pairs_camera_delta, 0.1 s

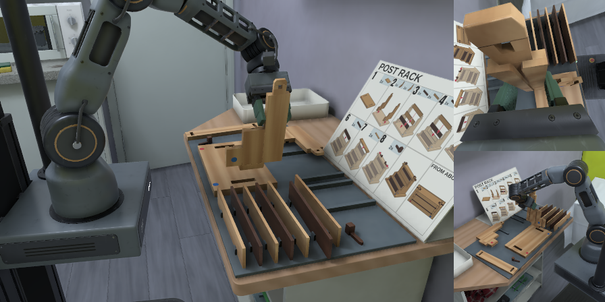R 107 -77 813, 15 94 -29, -98 11 -17, 49. Base. Camera 457, -2 -91 -42

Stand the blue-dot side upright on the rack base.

position x=-19 y=+2 z=+8 rotation rx=-7.6 ry=+0.4 rz=-1.5 grip=-10 | base forward=+0 left=+0 turn_left=+0.0
